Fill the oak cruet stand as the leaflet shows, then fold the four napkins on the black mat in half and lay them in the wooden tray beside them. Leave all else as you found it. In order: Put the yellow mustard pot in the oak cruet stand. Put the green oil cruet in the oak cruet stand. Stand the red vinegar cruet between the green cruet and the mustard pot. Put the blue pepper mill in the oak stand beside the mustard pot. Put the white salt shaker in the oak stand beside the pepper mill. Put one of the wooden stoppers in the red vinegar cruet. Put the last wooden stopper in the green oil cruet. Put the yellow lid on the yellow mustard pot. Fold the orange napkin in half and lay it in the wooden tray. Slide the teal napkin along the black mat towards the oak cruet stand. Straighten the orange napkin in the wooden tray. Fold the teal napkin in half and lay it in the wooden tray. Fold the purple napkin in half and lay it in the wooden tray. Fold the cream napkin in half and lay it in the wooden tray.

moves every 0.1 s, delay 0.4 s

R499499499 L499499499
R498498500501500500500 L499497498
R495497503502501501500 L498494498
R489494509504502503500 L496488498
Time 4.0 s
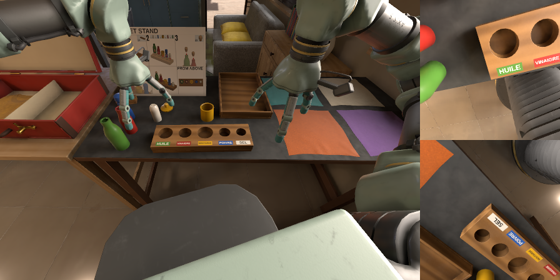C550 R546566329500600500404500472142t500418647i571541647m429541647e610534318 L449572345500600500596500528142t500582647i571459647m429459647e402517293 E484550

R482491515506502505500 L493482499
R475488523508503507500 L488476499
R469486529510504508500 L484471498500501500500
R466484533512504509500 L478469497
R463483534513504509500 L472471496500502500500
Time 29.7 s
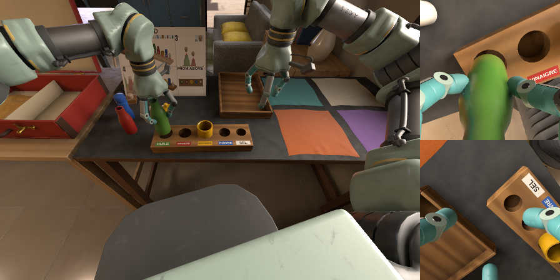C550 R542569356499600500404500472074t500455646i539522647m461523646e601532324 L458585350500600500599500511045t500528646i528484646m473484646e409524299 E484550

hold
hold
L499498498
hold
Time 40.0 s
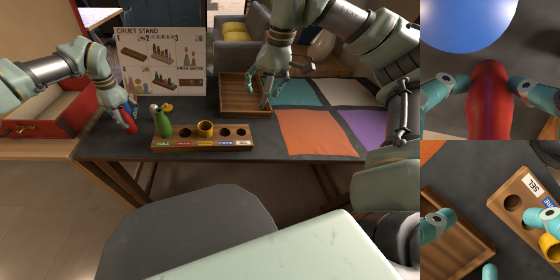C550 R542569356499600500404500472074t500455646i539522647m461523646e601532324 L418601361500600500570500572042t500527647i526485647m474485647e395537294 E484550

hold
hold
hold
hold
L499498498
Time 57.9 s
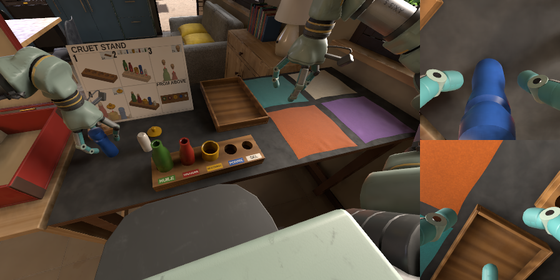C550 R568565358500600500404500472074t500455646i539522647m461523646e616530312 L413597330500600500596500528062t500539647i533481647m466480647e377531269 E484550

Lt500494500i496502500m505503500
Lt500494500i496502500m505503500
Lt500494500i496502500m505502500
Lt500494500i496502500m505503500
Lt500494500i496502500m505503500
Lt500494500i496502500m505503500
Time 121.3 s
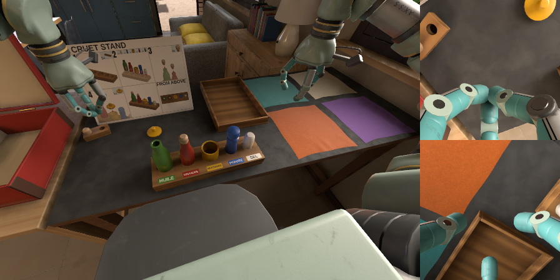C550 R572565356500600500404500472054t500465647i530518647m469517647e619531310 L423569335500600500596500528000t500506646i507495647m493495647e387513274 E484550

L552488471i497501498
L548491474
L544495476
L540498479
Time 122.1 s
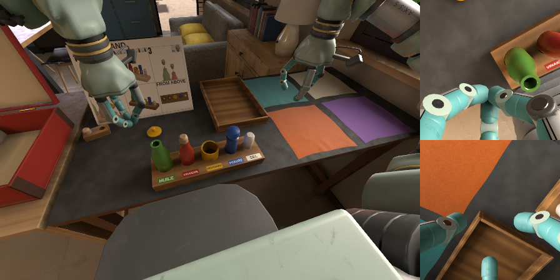C550 R572565356500600500404500472054t500465647i530518647m469517647e619531310 L457562318500600500596500528000t500505646i507495647m493495647e398507281 E484550

L507512495
L503510497
L500507498
hold
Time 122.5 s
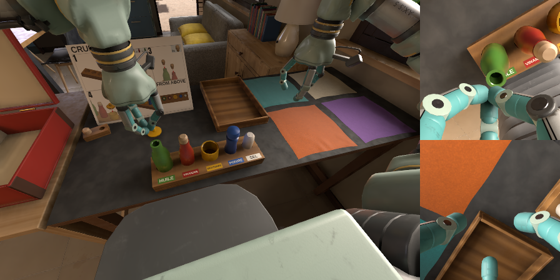C550 R569570361500600500404500472054t500465647i530518647m469517647e616535314 L463569318500600500596500528000t500505646i507495647m493495647e399513289 E484550

hold
hold
hold
hold
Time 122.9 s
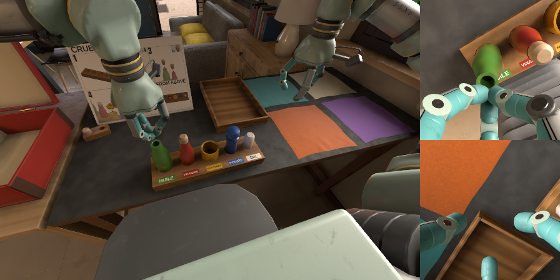C550 R569570361500600500404500472054t500465647i530518647m469517647e616535314 L465572317500600500596500528000t500505646i507495647m493495647e400515290 E484550

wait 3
L495498500t500500499i498501498m502501498
L490497502t500510501i506496500m494496500
L480495506t500522501i516491501m484490501
L470494510t500524501i519489501m481489501
L460495514
L452497517i508496500m492496500
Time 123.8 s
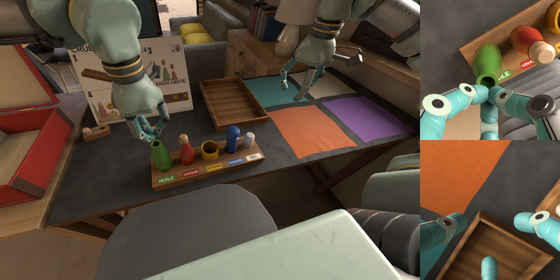C550 R569570361500600500404500472054t500465647i530518647m469517647e616535314 L464572318500600500596500528000t500506646i508495646m493495646e399515290 E484550

L447502520
L444506522m499500500
L444510523t500499500
L443511523
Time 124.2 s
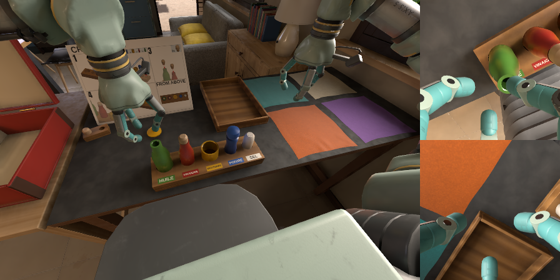C550 R569570361500600500404500472054t500465647i530518647m469517647e616535314 L455571321500600500596500528043t500530647i525485647m475484647e392515285 E484550

L443512524i499501500m500501500
L443512524
L443513524
L443513524
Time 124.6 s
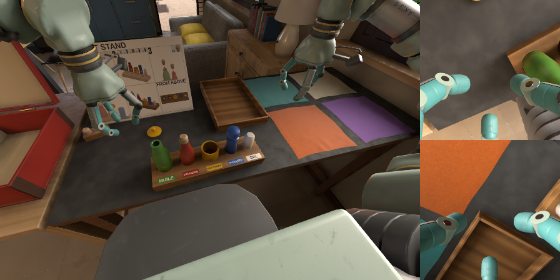C550 R572565356500600500404500472054t500465647i530518647m469517647e619531310 L440569324501600500596500528046t500531647i527484647m474484647e388513275 E484550

L443513523
L443513523
L443512524
L443512524
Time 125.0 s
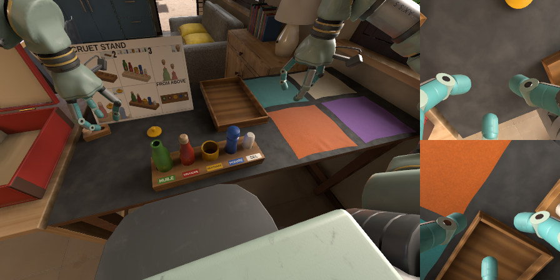C550 R572565356500600500404500472054t500465647i530518647m469517647e619531310 L422573332501600500596500528045t500530647i526485647m473485647e384516272 E484550

L445513523
L447514522
L455516519
L463520514
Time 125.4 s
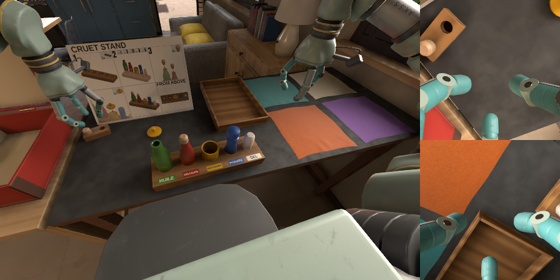C550 R572565356500600500404500472054t500465647i530518647m469517647e619531310 L404577340501600500596499528044t500530647i526485647m473485647e383520273 E484550

L476524509
L486528505
L494528502
L497525500
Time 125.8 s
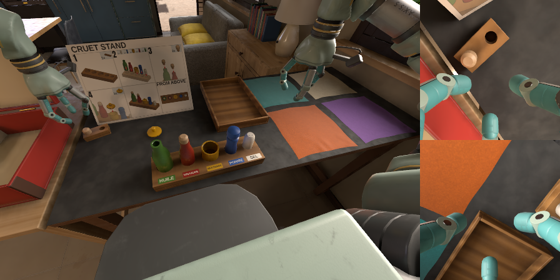C550 R572565356500600500404500472054t500465647i530518647m469517647e619531310 L387582348501600500596499528044t500530647i526485647m473485647e386524277 E484550

L499520498
L500513498
L500507498
hold
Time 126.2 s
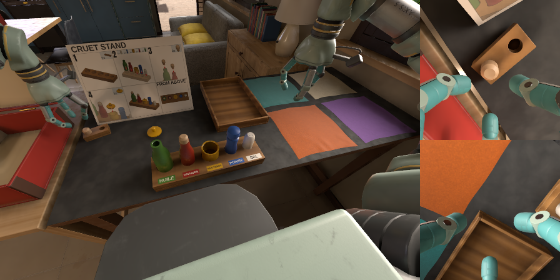C550 R572565356500600500404500472054t500465647i530518647m469517647e619531310 L382591350500600500596500528044t500530647i526485647m473485647e385530279 E484550

hold
hold
hold
hold
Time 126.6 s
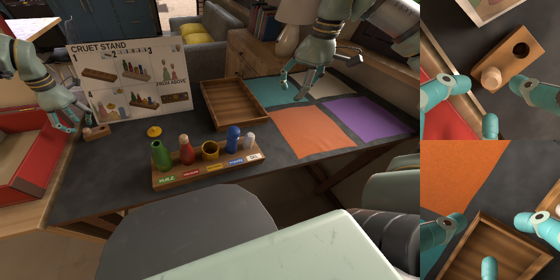C550 R572565356500600500404500472054t500465647i530518647m469517647e619531310 L382596350500600500596500528044t500530647i526485647m473485647e385532279 E484550

L501499498
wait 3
L500500499
L500502499
L501506499
L501510499
L501514499
L501516499
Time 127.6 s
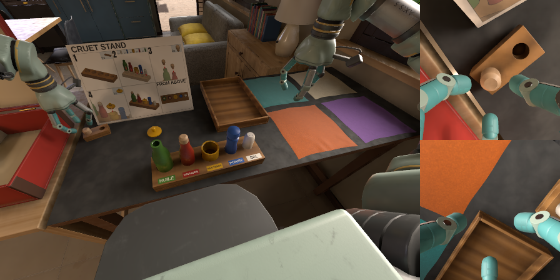C550 R572565356500600500404500472054t500465647i530518647m469517647e619531310 L382596350500600500596500528044t500530647i526485647m473485647e385532279 E484550

L501515499
L501513499
L501510499
L501507499
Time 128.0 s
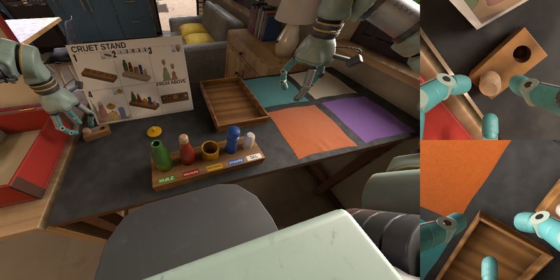C550 R572565356500600500404500472054t500465647i530518647m469517647e619531310 L383600350500600500596500528044t500530647i526485647m473485647e384534279 E484550

hold
hold
L500500498
hold
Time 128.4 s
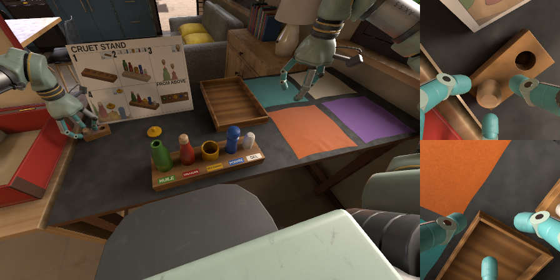C550 R572565356500600500404500472054t500465647i530518647m469517647e619531310 L383605350500600500596500528044t500530647i526485647m473485647e384537280 E484550

hold
Lm501500500
hold
Lt500491500i492505500m508505500
Lt500497499i497502499m503502499
Lt500492497i491506496m510506496
Lt500491497i488507495m512507495
Lt500494499i493504498m507504498
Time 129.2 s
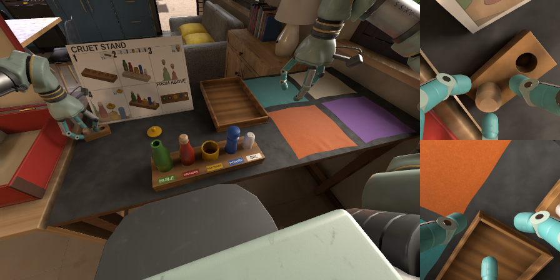C550 R572565356500600500404500472054t500465647i530518647m469517647e619531310 L383605350500600500596500528044t500530647i526485647m474485647e384537280 E484550

Li495502499m504502499
Lt500497499i496503499m504502499
Lt500494498i493504497m507504497
Lt500493498i492505497m508504497
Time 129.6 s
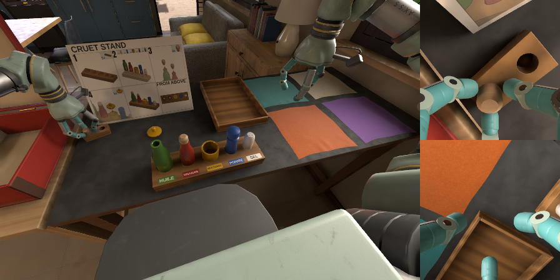C550 R572565356500600500404500472054t500465647i530518647m469517647e619531310 L383606350500600500596500528022t500520645i516491644m484491644e384537280 E484550

Lt500492497i491505496m509505496
Lt500492497i490506496
Lt500491496i489507494m510506495
Lt500490496i488507494m511507495
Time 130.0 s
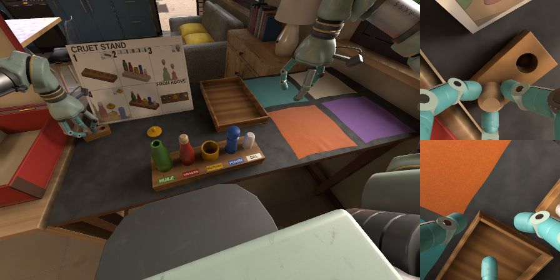C550 R572565356500600500404500472054t500465647i530518647m469517647e619531310 L383605350500600500596500528021t500520645i515491645m485491644e384537279 E484550

Lt500489495i488508493m513507494
Li487508492m513508493
L500497499t500488495i486509492m514508492
L500495499
L500490499
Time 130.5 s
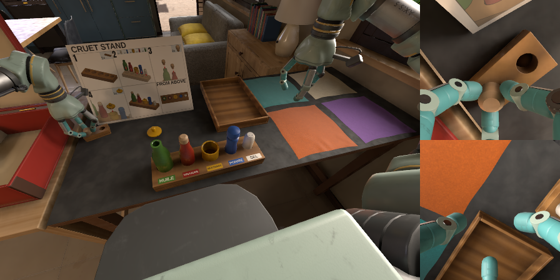C550 R572565356500600500404500472054t500465647i530518647m469517647e619531310 L383605350500600500596500528020t500519645i515491645m485491645e384537279 E484550

L500486498
L500482498
L501480498
L503477497
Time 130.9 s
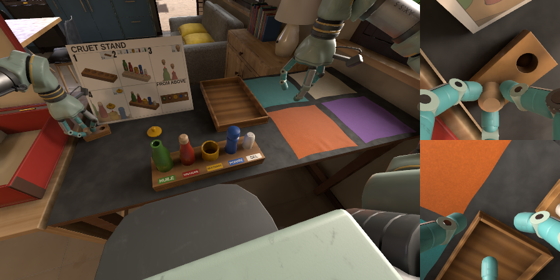C550 R572565356500600500404500472054t500465647i530518647m469517647e619531310 L383605350500600500596500528020t500519646i515491645m485491645e384537279 E484550

L508473495
L515468492
L522463488
L529459486
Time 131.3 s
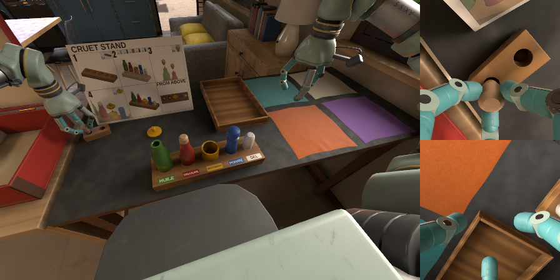C550 R572565356500600500404500472054t500465647i530518647m469517647e619531310 L383600350500600500596500528020t500519646i515491645m485491645e385533279 E484550

L534456484
L537457482
L540459480
L545465478
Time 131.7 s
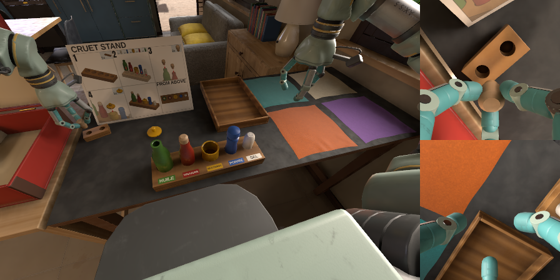C550 R572565356500600500404500472054t500465647i530518647m469517647e619531310 L388589348500600500596500528020t500519646i515491645m485491645e384526276 E484550

L549471476
L554477473
L556482472
L558484471
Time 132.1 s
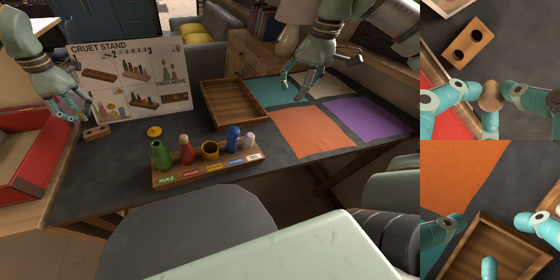C550 R572565356500600500404500472054t500465647i530518647m469517647e619531310 L400576343500600501596500528020t500519646i515491645m485491645e384517273 E484550

L558486470
L559485470
L559485470
L558486471
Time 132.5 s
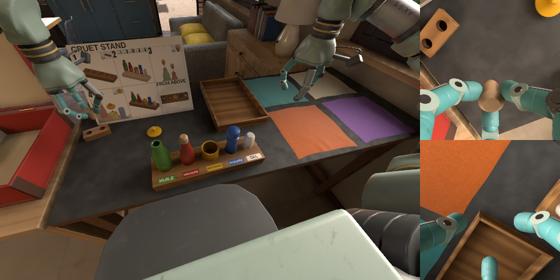C550 R572565356500600500404500472054t500465647i530518647m469517647e619531310 L418569335500600500596500528020t500519646i515491645m485491645e386513272 E484550

L556488472
L553490473
L549493475e521498518
L544496478
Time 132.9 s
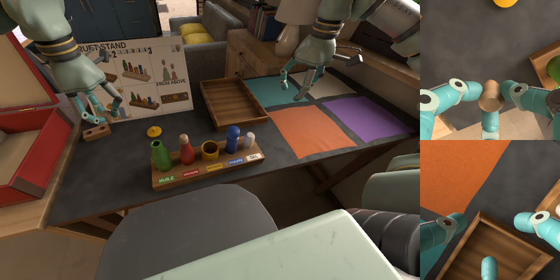C550 R572565356500600500404500472054t500465647i530518647m469517647e619531310 L437565326500600500596500528020t500519646i515491645m485491645e390509274 E484550

L539500480t500487494
L533504484
L526507487
L517511491
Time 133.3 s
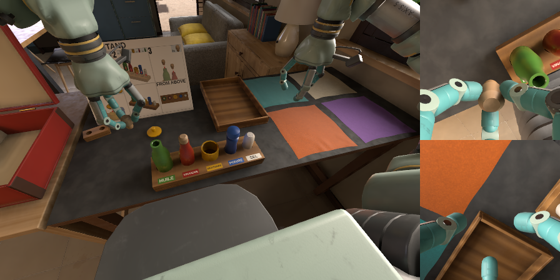C550 R572565356500600500404500472054t500465647i530518647m469517647e619531310 L454562318500600501596500528020t500519646i515491645m485491645e397507279 E484550

L510512494
L504511496
L501508498
L500505498
